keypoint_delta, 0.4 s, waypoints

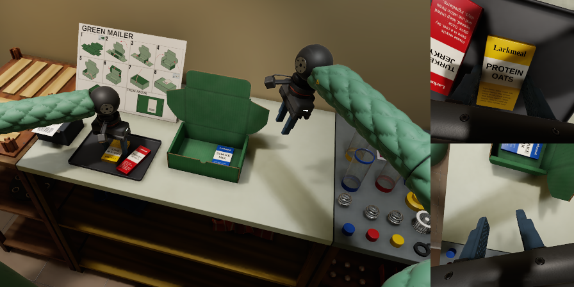R 219 653 736, -17 98 4, -21 -8 97, 40. L -303 876 832, 0 100 0, -96 0 26, 56. Base. Camera 896, 3 71 71, 100 -4 0

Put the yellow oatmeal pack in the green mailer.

R500500500 L506428500504500500495500502 B500500500
